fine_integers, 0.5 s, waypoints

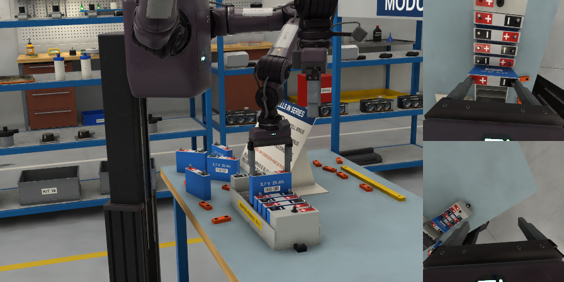R 454 -381 417, 0 0 -100, 0 -100 0, 110. L 314 5 160, 0 0 -100, -88 -47 0, 95. Base. Camera 507 -1556 638, -22 95 -24, 98 22 -3
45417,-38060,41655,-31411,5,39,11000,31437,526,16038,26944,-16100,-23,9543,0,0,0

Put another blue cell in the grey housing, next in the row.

45416,-38126,41636,-31424,5,63,11000,31394,721,12038,27014,-15993,6,8558,-7,-3,2
